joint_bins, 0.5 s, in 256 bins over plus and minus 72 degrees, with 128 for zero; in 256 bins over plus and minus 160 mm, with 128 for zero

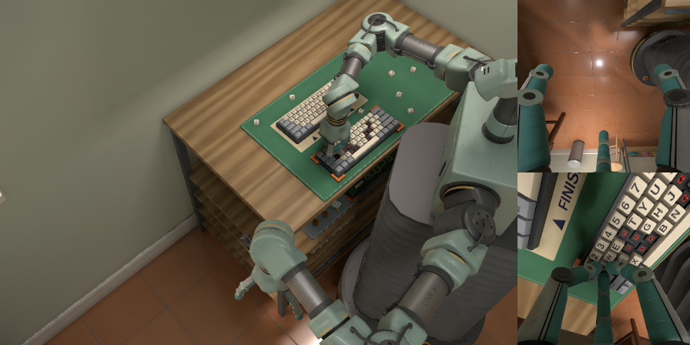R joints 78 34 -90 121 -137 108 81, 401 -117 55, 0 0 -100, -88 47 0, 8, tips 0 -11 146, 10 6 147, -10 6 146. L joints 120 74 -105 108 -122 126 -100, 403 434 245, 0 0 -100, 0 -100 0, 142, tips 0 82 147, 71 -41 147, -71 -41 147. Torso joints 343. Base. Camera 257 825 1386, 21 -50 -84, -94 -34 -4

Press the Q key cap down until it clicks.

124 128 126 125 125 125 128 0 128 132 128 124 126 128 132 126 128 128 127 128 127 128 128 128 255 128 128 128 128 128 128 128 128 128 128 128 128 128
